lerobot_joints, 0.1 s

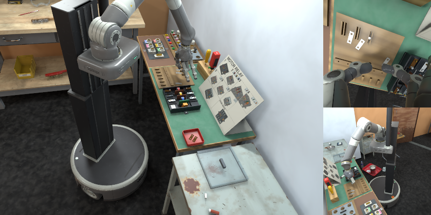R joints -82 56 -23 102 30 35 57, 302 477 90, 1 -1 -100, 84 -54 1, 21, tips 0 -24 158, 30 124 157, 0 21 160, -30 125 157. Torso joints 921. Base. Camera 702 -803 1081, -26 65 -72, 89 45 9
{"j1.pos": -82.0, "j2.pos": 56.4, "j3.pos": -23.3, "j4.pos": 101.8, "j5.pos": 30.3, "j6.pos": 35.1, "j7.pos": 57.3, "grip.pos": 14, "thumb_x.pos": 0.0, "thumb_y.pos": -23.7, "thumb_z.pos": 157.9, "index_x.pos": 30.3, "index_y.pos": 124.2, "index_z.pos": 157.2, "middle_x.pos": 0.0, "middle_y.pos": 20.6, "middle_z.pos": 159.8, "ring_x.pos": -30.3, "ring_y.pos": 124.7, "ring_z.pos": 156.8, "t1.pos": 921.1, "forward.pos": 0.0, "left.pos": 0.0, "turn_left.pos": 0.0}

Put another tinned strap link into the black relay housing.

{"j1.pos": -88.4, "j2.pos": 61.2, "j3.pos": -27.5, "j4.pos": 95.9, "j5.pos": 35.0, "j6.pos": 39.8, "j7.pos": 77.2, "grip.pos": 14, "thumb_x.pos": 0.0, "thumb_y.pos": -24.3, "thumb_z.pos": 158.0, "index_x.pos": 30.3, "index_y.pos": 123.6, "index_z.pos": 157.4, "middle_x.pos": 0.0, "middle_y.pos": 20.7, "middle_z.pos": 159.7, "ring_x.pos": -30.3, "ring_y.pos": 124.5, "ring_z.pos": 157.6, "t1.pos": 921.3, "forward.pos": -0.1, "left.pos": 0.0, "turn_left.pos": 0.0}
